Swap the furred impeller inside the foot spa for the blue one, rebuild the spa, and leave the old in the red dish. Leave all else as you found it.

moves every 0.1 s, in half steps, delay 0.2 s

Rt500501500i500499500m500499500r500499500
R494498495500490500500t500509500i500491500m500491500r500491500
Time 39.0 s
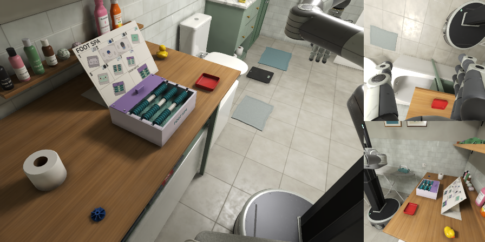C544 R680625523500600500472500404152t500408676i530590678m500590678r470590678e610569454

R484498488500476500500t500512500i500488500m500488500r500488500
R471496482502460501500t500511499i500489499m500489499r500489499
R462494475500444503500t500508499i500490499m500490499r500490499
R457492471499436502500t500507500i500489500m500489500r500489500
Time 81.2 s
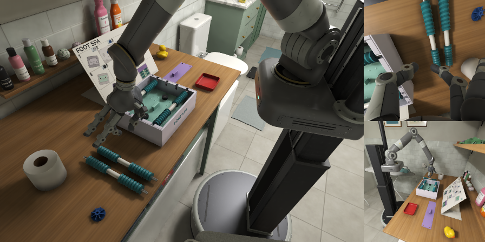C544 R458647399486599490420483442028t500473676i530625657m500525678r470625657e526504381

R508472615497562510500e510480530
R509478613499562512500e509484529
R509484613501562513500e503492527
R508490612501562513500e497498520
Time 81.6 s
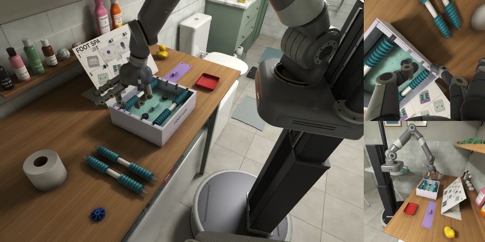C544 R459641421476597495405476481028t500473676i530624657m500525678r470625657e528499387

R507498609502562511500e490508517
R508506605505560511500e481516513
R506518586506548509500e475522511
R504530562505534506500e473526513
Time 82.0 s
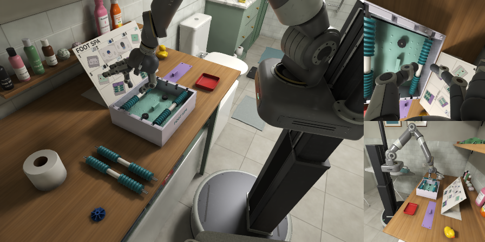C544 R461640449468594511411466532028t500473676i530624657m500525678r470625657e526500393

R501540533505518504500e475528514
R500540510502506501500e479524515
R500526500e489512509
hold
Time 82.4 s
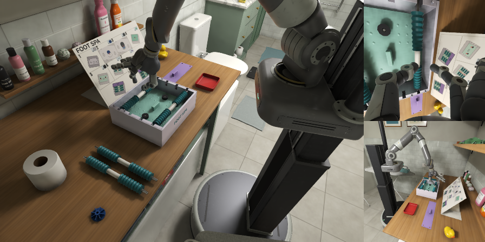C544 R462646458468593518419463546028t500473676i530624657m500525678r470625657e522504396

hold
hold
hold
hold
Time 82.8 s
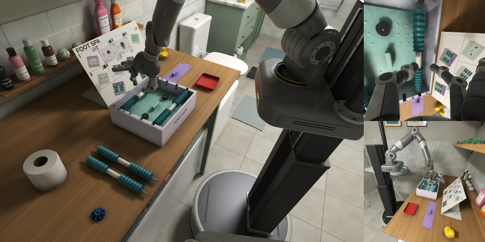C544 R462648458468593518419463546028t500473676i530624657m500525678r470625657e520506397

R500528497
R500552497
R500552500
R500538500
R502518501
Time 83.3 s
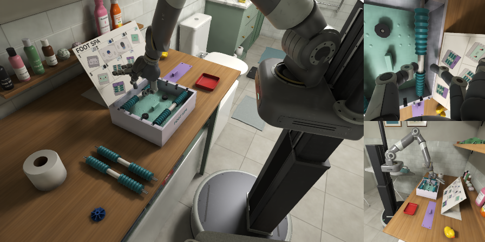C544 R461654458468593518419463546028t500473676i530624657m500525678r470625657e518510399

R500504500
R500500500502502501500
hold
R500500500500500500500
